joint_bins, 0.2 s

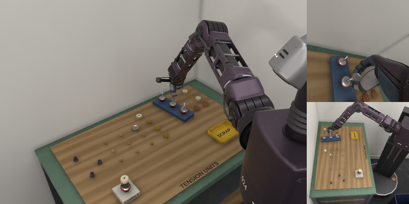R joints -10 113 -65 83 72 -24 118, 170 -701 100, 1 0 -100, -18 -98 0, 20, tips 12 23 104, 20 52 105, 6 57 105, -9 36 47, -18 35 43. Torso joints 730. Base. Camera 377 370 837, -9 -81 -58, -99 12 -2

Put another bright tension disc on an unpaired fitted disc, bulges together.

128 127 129 127 129 127 127 16 128 128 128 128 128 128 128 128 128 128 128 128 128 128 128 128 128 128 128
